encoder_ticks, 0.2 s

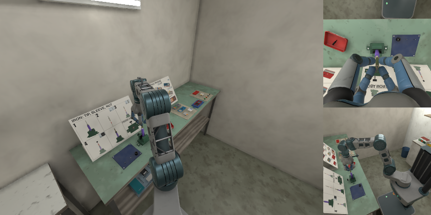R joints 45 -21 15 91 0 74 -71, 531 -280 191, 0 0 -100, 68 73 0, 19, tips 0 -19 157, 20 0 157, 0 19 157, -19 0 157. Torso joints 593. Base. Camera 0 98 734, 56 -61 -56, -74 -68 0
2563,1814,2223,3081,2045,2888,1235,19,0,-19,157,20,0,157,0,19,157,-19,0,157,593,0,0,2048

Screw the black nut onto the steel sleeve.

2562,1816,2221,3073,2045,2898,1235,20,0,-19,157,20,0,157,0,19,157,-20,0,158,593,0,0,2048
